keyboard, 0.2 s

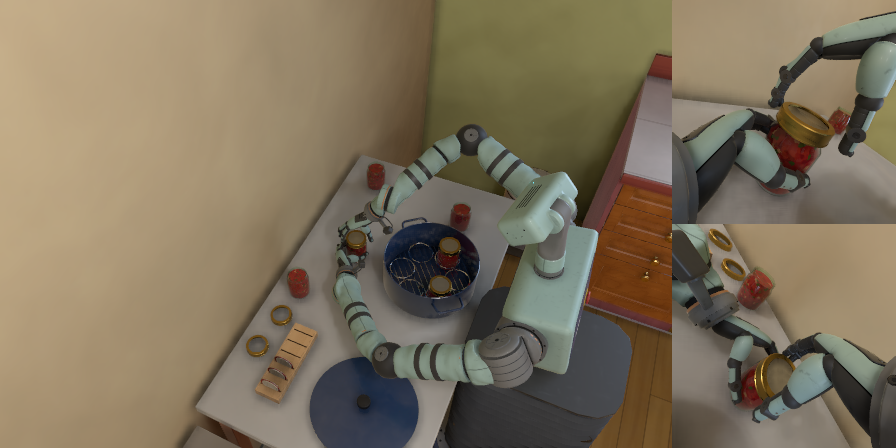R 7 1412 1144, 1 100 1, -100 0 8, 76, tips 12 -5 105, 18 84 105, 4 84 105. L 7 1465 1148, 61 33 72, 76 0 -65, 60, tips 12 -5 104, 18 -76 105, 3 -77 105. Base. Camera 2345, -3 76 65, 100 4 0

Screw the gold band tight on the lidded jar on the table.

R> w1 q18 L> x15
